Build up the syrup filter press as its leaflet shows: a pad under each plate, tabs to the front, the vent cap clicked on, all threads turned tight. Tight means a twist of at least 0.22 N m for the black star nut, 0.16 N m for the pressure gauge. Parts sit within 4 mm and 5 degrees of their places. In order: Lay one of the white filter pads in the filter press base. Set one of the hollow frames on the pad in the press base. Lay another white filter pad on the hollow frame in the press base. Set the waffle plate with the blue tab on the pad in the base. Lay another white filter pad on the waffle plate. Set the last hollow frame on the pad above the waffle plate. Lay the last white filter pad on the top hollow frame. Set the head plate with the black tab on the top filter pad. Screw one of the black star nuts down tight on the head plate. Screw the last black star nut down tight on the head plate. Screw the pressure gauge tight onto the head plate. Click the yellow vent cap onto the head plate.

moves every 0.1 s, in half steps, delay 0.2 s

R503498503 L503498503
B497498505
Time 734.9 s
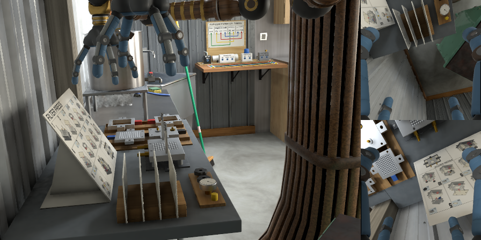C515 R431546585500600499411499454195t500390679i609500679m500609679r391500679e467491683 L479523462500600500582500557196t500610679i610500679m500390679r390500679e577468427

B488491519
B478483536
B469476550
B464471558
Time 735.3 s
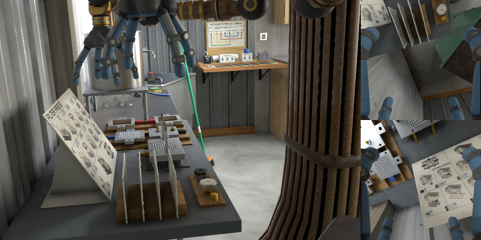C515 R433546581501600499413500450195t500390679i609500679m500609679r391500679e467491682 L486524460500600500580499560196t500610679i610500679m500390679r390500679e583467428

B462470561
B464472559
B470476550
B479483536
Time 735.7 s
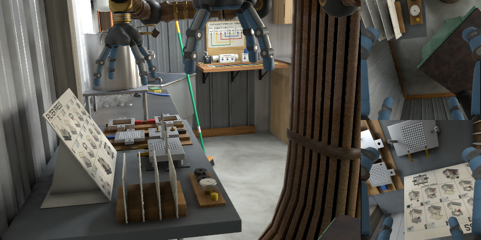C515 R455545567500600499424499435195t500390679i609500679m500609679r391500679e467491672 L529522457499600500568501574196t500610679i610500679m500390679r390500679e626467442

B490492519
hold
hold
hold
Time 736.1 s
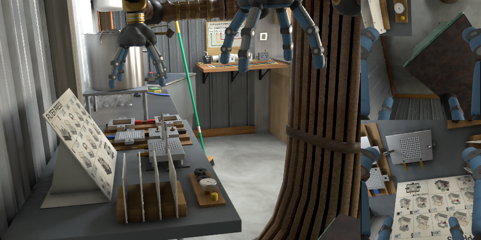C515 R464545561500600499430499429195t500390679i609500679m500609679r391500679e468491664 L548523458499600500561501579196t500610679i610500679m500390679r390500679e651468454

hold
hold
hold
hold
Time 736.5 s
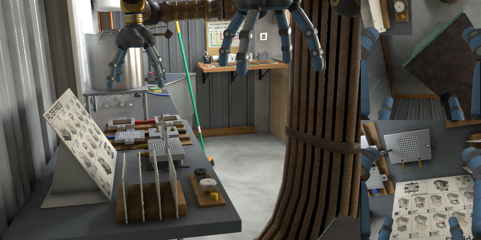C515 R463546559500600499430500429195t500390679i609500679m500609679r391500679e468491664 L547523457500600500561500579196t500610679i610500679m500390679r390500679e651468454

hold
hold
hold
Li503500499r497500499
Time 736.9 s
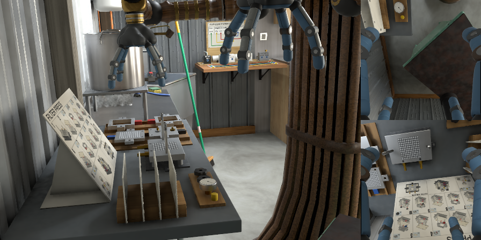C515 R464545560500600499430499429195t500390679i609500679m500609679r391500679e468491664 L547523458500600500561500579196t500610679i610500679m500390679r390500679e651468454

Li513500495r487500495
Li523500489r477500489
Li529500483r471500483
Li523500484r477500484
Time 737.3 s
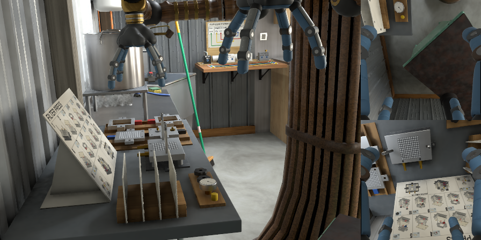C515 R464545560500600499430499429195t500390679i609500679m500609679r391500679e468491664 L547523458500600500561500579196t500610679i617500676m500390679r383500676e651468454

Li514500489r486500489
Li507500494r493500494
hold
hold
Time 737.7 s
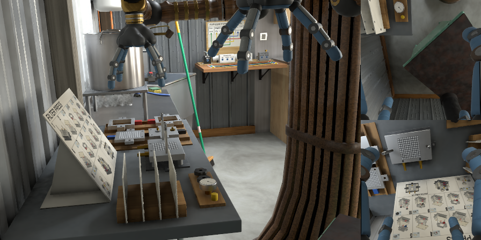C515 R464546560500600499430500429195t500390679i609500679m500609679r391500679e468491664 L547523458500600500561500579196t500610679i644500659m500390679r356500659e651468454

Ri503500499r497500499
Ri513500494r487500494
Ri523500489r477500489
Ri526500486r474500486
Ri522500486r478500486
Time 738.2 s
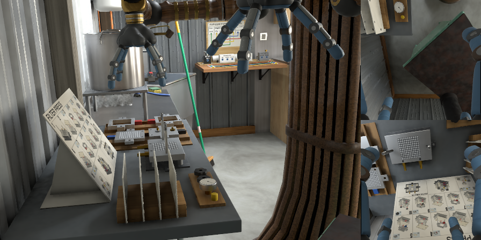C515 R464545560500600499430499429195t500390679i616500676m500609679r384500676e468491664 L547523458500600500561500579196t500610679i646500657m500390679r354500657e651468454

Ri515500488r485500488
Ri509500492r491500492
hold
Rt500501500 Lt500499500m500501500
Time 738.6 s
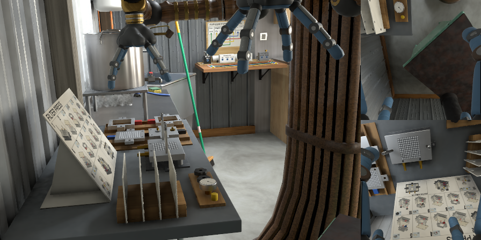C515 R464545560500600499430500429195t500390679i642500660m500609679r358500660e468491664 L547523458500600500561500579196t500610679i646500657m500390679r354500657e651468454

R502494516500500506500t500506500m500494500 L490500513497502500500t500494500m500506500
R505488532499500516500t500511500m500489500 L472502526493504499500t500488500m500512500
R506496559499498530500t500511500m500489500 L451514542489508497500t500489500m500512500
R507514585500496540500t500509500m500489500 L431534556484512496500t500491500m500511500e409496495
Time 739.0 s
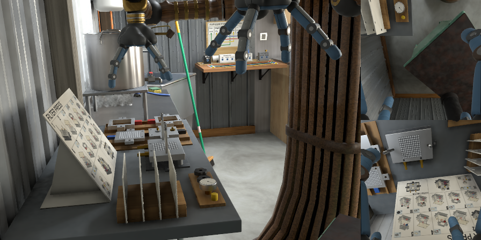C515 R464545562497600499430497429192t500394679i646500657m500606679r354500657e468490665 L546523459500600499561501579192t500606679i646500657m500394679r354500657e650467454

R505530598501492545500t500506500m500489500 L422550563482514496500t500494500m500511500e394498500
R504540602502490544500t500505500m500489500e508490583 L420554565482514496500t500495500m500511500e387504504
R504548599503486537500t500505500m500496500e512498582 L422558563482516496500t500495500m500511500e384510510
R501554593505482527500t500507500m500496500e515508585 L424562563482520493500t500493500m500511500e381512516
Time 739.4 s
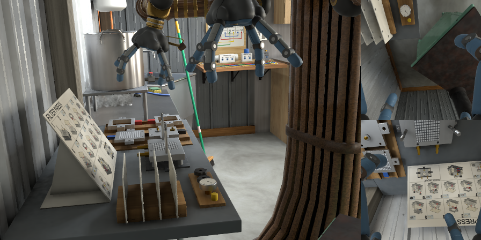C515 R464549580466594498438476426165t500406679i646500657m500591679r354500657e469488682 L530532470503599487568508572165t500594679i646500657m500409679r354500657e633466454

R498562588507476513500t500503500m500500499e522516592 L427564563479528490500t500492500m500511500e370514527
R494566586510472496500t500504501i497500503m500486501r503500503e529516599 L429564565477534486500t500492500m500512500e366514537
R497564589511472480500t500499500i501500500m500499500r499500500e537514603 L430566566476540482500t500492500m500512500e363514548
R503558592511474472500t500503499m500499500e542508600 L432566567473542479500t500492500m500512500e358518563
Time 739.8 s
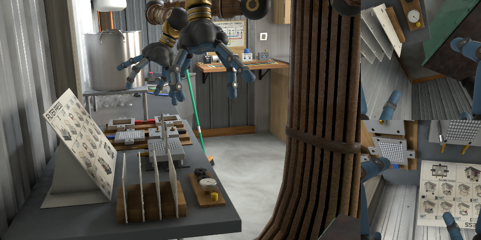C515 R463562600451587495455470416155t500412679i646500657m500587679r354500657e473488702 L513546483506596471581512557143t500585679i646500657m500422679r354500657e606468457

R508550595510478473500t500508500i499500501m500491500r501500501e546504593 L433568566473540479500t500492500m500512500e362526572
R514540597508484474500t500517500i494500505m500475499r506500506 L434572562474536481500t500492500m500512500e372532579
R518534599507488476500t500502500i499500500m500498500r501500500 L443576553477530483500t500492500m500512500
R521530599505490480500t500494499i502500498m500512499r498500498 L454580542481522487500t500490500m500512500
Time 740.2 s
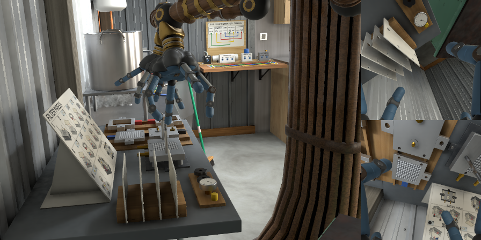C515 R464575621470595494468484407140t500418679i645500658m500578679r355500658e482490725 L497562497509586450596506528119t500575679i646500657m500437679r354500657e576472470

R525530597505494483500 L473572524487514493500t500489500m500513500
R525528597504496484500r497500497e559494571 L493558507t500488500m500513500e472538523
R527526599505496486500t500499500m500503500r495500496e562486566 L501536499t500488500m500513500e492520509
R527524599504496487500e563490561 Lt500487500m500513500
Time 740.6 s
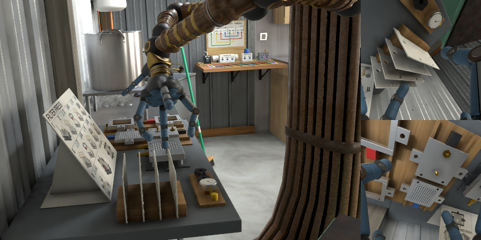C515 R468583643485599496473492404148t500416679i646500657m500583679r358500661e496490744 L488578505509578439599499514092t500563679i646500657m500451679r354500657e557482485

R527528599504496487500 L504500499t500487500m500513500
R525530600503498489500 Lt500487500m500513500
R524534593504498490500 Lt500487499m500513499
R521534579504498493500 Lt500487499m500514499
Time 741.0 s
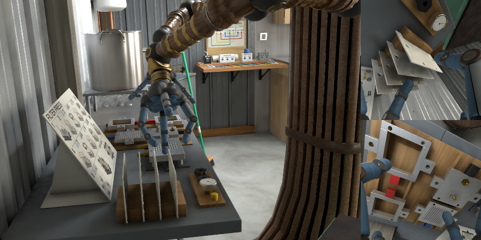C515 R474589666494600498476497403150t500415679i646500657m500585679r356500659e512488759 L488581504508579439599500513061t500547679i646500657m500466680r354500657e555483486

R516536555503500494500e528504517 Lt500487500m500511500
R510538527 Lt500489500m500506500
R504528507 Lt500488500m500504499
Lt500488500m500502499
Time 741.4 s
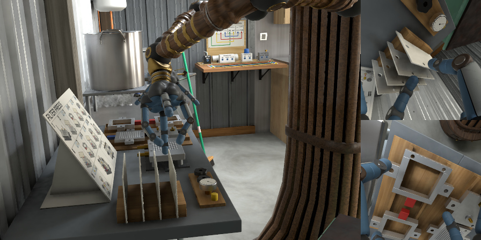C515 R478597681500600499477499403150t500415679i646500657m500585679r355500659e524489768 L488581504508579439599500513031t500531679i646500657m500480679r354500657e555483486

Lt500494497i497500502m500512494r503500502
Lt500499500i500500499m500501500r500500499
Lt500497499i501500500m500502499r499500500
R503498500 Lt500488495i497500503m500511493r503500503
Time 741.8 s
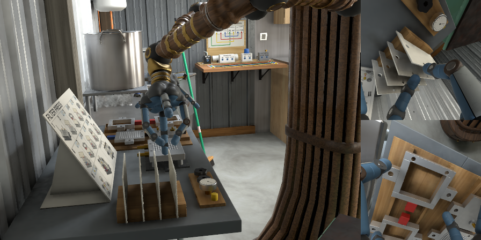C515 R478600682500600500476500403150t500415679i646500657m500585679r355500659e524491768 L487581504508579439599500513012t500519677i644500659m500487677r356500659e555483486

R503498500 L504498499t500499501i501500500m500497502r499500500
R506496500 L507498498t500500499m500501500
Lt500496498i496500503m500507496r504500503
Lt500501502i501500499m500495503r499500499
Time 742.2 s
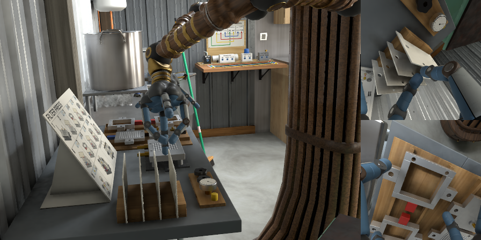C515 R478600682500600500476500403150t500415679i646500657m500585679r355500659e524491768 L488581504508579439599500513004t500514677i645500659m500490675r355500659e555483486

Lt500503503
Lm500490505
L501502499i501500499r499500499
L503512497
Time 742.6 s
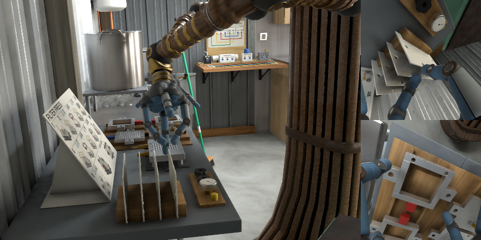C515 R479600682500600500476500403150t500415679i646500657m500585679r355500659e525491768 L488581504508579439599500513010t500516678i645500658m500486678r355500658e556483486

L504522499
L504528499
L501528499
L501526499
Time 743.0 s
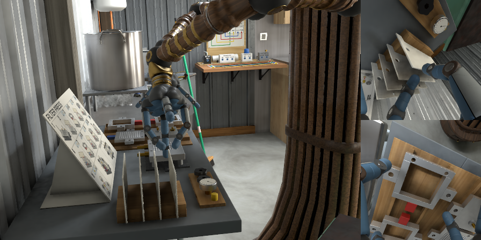C515 R479600682500600500476500403150t500415679i646500657m500585679r355500659e525491768 L488585504509579439599500514014t500517679i646500658m500483679r354500658e555485486

L503522500500502500500
L504512499
hold
Lm502498501
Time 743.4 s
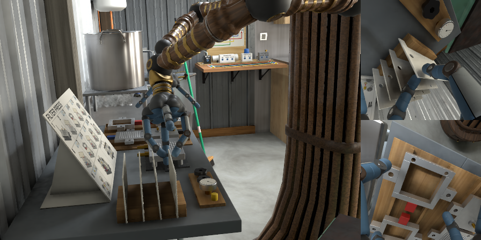C515 R479600682500600500476500403150t500415679i646500657m500585679r355500659e525491768 L488590504508579439599500513013t500517679i646500658m498485678r354500658e555489487

L501500499t500496500m501501501
Lt500495500m501503501
Lt500495500m501504501
Lt500495500m501505500
Lt500495500m500506500
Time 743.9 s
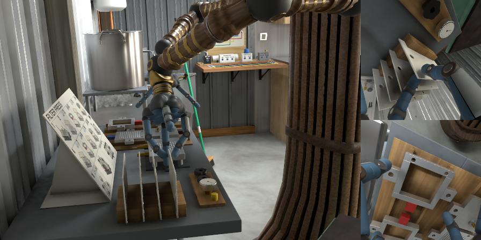C515 R479600682500600500476500403150t500415679i646500657m500585679r355500659e524491768 L488590504508579439599500513009t500514679i646500658m499486679r354500658e555490486

Lt500495500m500506500
Lt500495497i499500501m500508495r501500501
Lt500488491i493500505m500519486r507500505
Lt500481486i492500506m500528478r508500506
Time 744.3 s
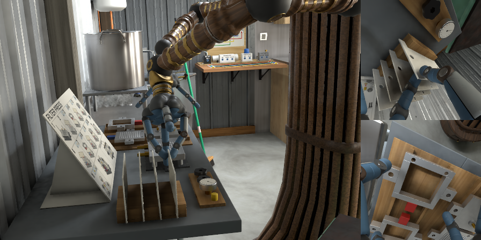C515 R479600682500600500476500403150t500415679i646500657m500585679r355500659e525491768 L488590504508579439599500513000t500510680i646500658m500490681r354500658e555490487

Lt500481486i492500506r508500506
Li492500506r508500506
L503496500t500482488i492500505m500527480r508500505
L503490500i492500505r508500505
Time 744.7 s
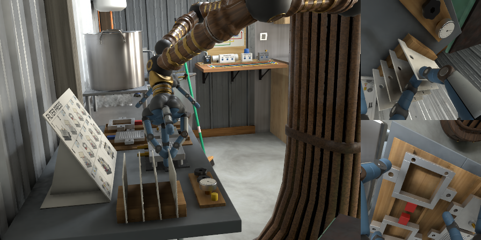C515 R479600682500600500476500403150t500415679i646500657m500585679r355500659e525491768 L488591504508579439599500513000t500508678i638500663m500492678r362500663e555490487

L504472499i492500505r508500505
L504454499i492500504r508500504
L503450500i493500504r507500504
L503458500i493500504r507500504e499476501
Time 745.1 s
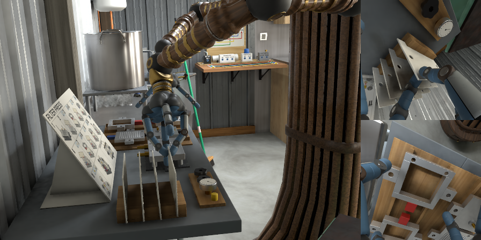C515 R479600682500600500476500403150t500415679i646500657m500585679r355500659e525491768 L488588504508579439599500513000t500508678i629500669m500492678r371500670e555488486

L504476499e499484504
Li495500503r505500503
L503500500i495500503r505500503
hold
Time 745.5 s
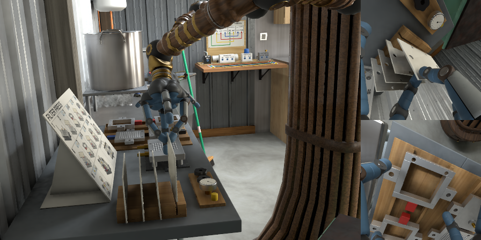C515 R479600682500600500476500403150t500415679i646500657m500585679r355500659e524490768 L488579504508579439599500513000t500508678i621500674m500492678r379500674e556482485

L504494499
L504472499503498500500
L504448499513494498500
L507432496528484497500e528476474
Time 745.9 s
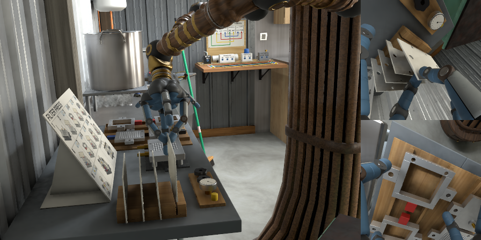C515 R479600682500600500476500403150t500415679i646500657m500585679r355500659e525491768 L488579504508579439599500513000t500508678i616500677m500492678r384500677e557482485

L510428493541476495500e538478467
L510436493548474494500
L511450497551472494500
L508460500551470494500
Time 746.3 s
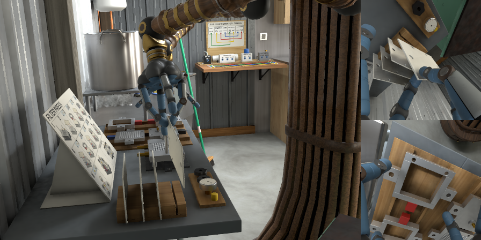C515 R479600682500600500476500403150t500415679i646500657m500585679r355500659e524490768 L489565504516589456597494523000t500508678i616500677m500492678r384500677e563477479

L509470503551468494500
L511476506549468495500
L513480507548466494500e524542481
L513484513547466492500
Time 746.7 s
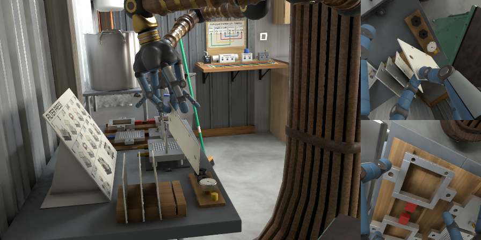C515 R479600682500600500476500403150t500415679i646500657m500585679r355500659e525491768 L491556506525597498590478538000t500508678i616500677m500492678r384500677e572482472

L512486517545464494500
L512490522545462494500
L512494528544460492500
L510500532541458492500e542566485
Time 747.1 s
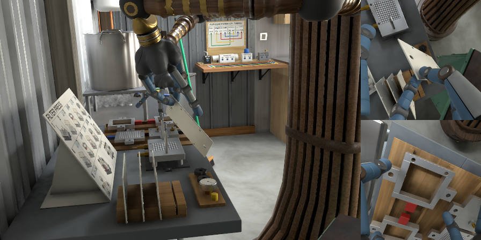C515 R479600682500600500476500403150t500415679i646500657m500585679r355500659e525491768 L493552510525589538576458549000t500508678i616500677m500492678r384500677e579492467

L512504537541458492500e554568485
L510506541541458492500
L510508544538456492500
L512514548538454492500
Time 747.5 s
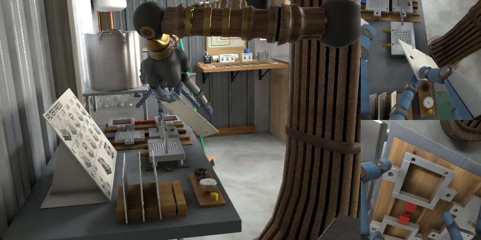C515 R479600682500600500476500403150t500415679i646500657m500585679r355500659e525491768 L494551518512571570557438554000t500508678i616500677m500492678r384500677e590507463

L513518549537454494500
L513522549535454492500e588594513
L511524549535452492500e591594522
L511528549535452495500e595600534
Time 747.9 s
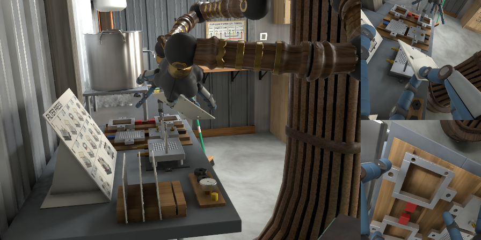C515 R479600682500600500476500403150t500415679i646500657m500585679r355500659e525491768 L495553529488548587534420549000t500508678i616500677m500492678r384500677e608527463

L512532548534452497500
L512534548532452495500
L512536548532452495500
L512540548533452498500e590586574
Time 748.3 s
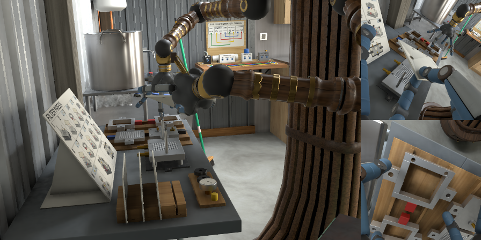C515 R479600682500600500476500403150t500415679i646500657m500585679r355500659e525491768 L495558540458527587514407535000t500508678i616500677m500492678r384500677e629547469

L510544547533452498500
L512552542530456498500
L510558535524462498500
L505554521516478498500
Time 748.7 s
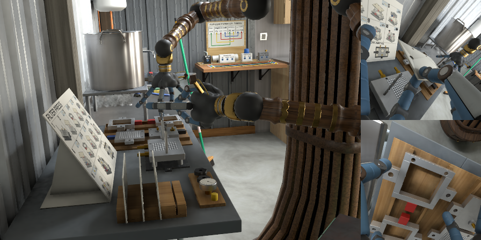C515 R479600682500600500476500403150t500415679i646500657m500585679r355500659e524491768 L496567549429508569502401514000t500508678i616500677m500492678r384500677e650566485

L503542508506492500500
L503524500
hold
L504500499
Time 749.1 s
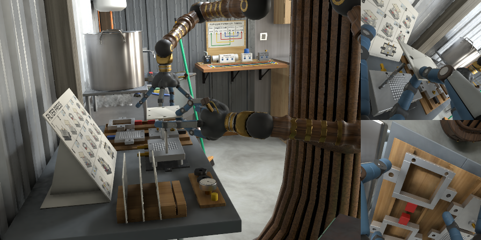C515 R479600682500600500476500403150t500415679i646500657m500585679r355500659e524491768 L496578554417500555500400501000t500508678i616500677m500492678r384500677e659578501

hold
hold
L503500500
L504506499501498501500
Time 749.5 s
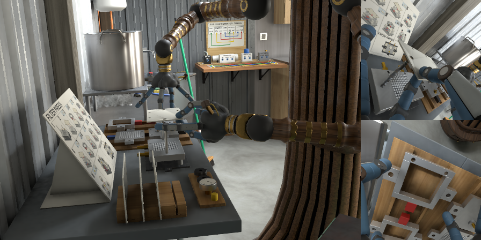C515 R479600682500600500476500403150t500415679i646500657m500585679r355500659e524491768 L496579554417501555500400501000t500508678i616500677m500492678r384500677e659578501

L504512499503494503500
L503514500503494503500
L504514501501496501500
L504514501
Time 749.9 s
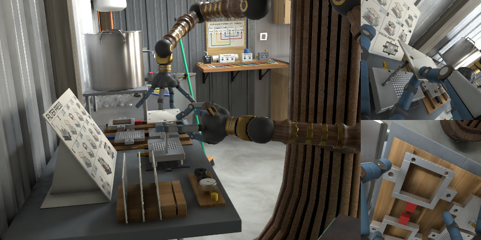C515 R479600682500600500476500403150t500415679i646500657m500585679r355500659e524491768 L497580554416499554501400500000t500508678i616500677m500492678r384500677e660580505

L501512499
L501508499
hold
hold
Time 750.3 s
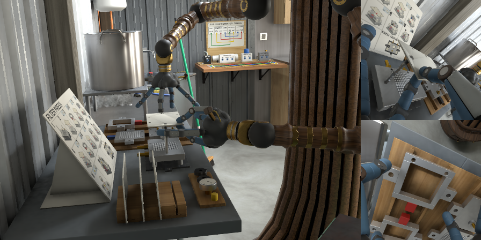C515 R479600682500600500476500403150t500415679i646500657m500585679r355500659e524491768 L497584554415499552501400500000t500508678i616500677m500492678r384500677e661582509

hold
R503512500t500505500m500495500r499500499 L503508500t500480487m501529479
R501528499t500508500i498500502m500491500r500500499 L503518500
R503534497t500503500i500500501m500498500r499500499 L503520500e499510516
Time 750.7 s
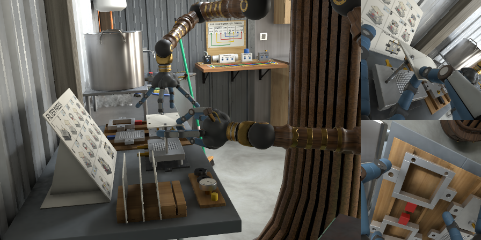C515 R479600682500600500476500403149t500415679i646500657m500585679r355500659e524491768 L497584554415499552501400500000t500508678i616500677m500492678r384500677e661582509

R504534499t500502500m500495500 L503520500e499502504
R501530499t500510500i495500504m500483499r499500499 L504524499501500496500e495490479
R503526497t500501500i499500500m500498500r496500497 L503528497501500490500e492480462
R504514499t500504500i502500498m500501500 L501532499503500483500e487470445
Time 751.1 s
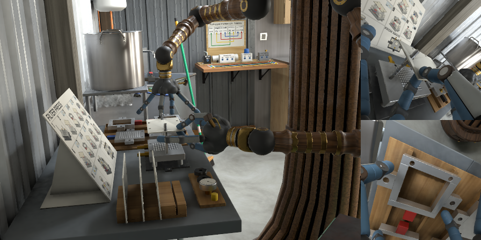C515 R479608682500600500476500403137t500421679i646500658m500578679r357500661e523496767 L497589554415499552501400499000t500508678i616500677m500492678r384500677e661584511

R501504501t500505500i505500495m500493500 L501532499504500479500e481456428
Rt500515499i502500498m500477498r503500502 L503528500503500480500
Rt500523497i497500502m500464494r508500506 L503518500501500487500t500485490m501523484
Rt500524496i494500504m499464492 L503504500501500493500t500495497m500508495
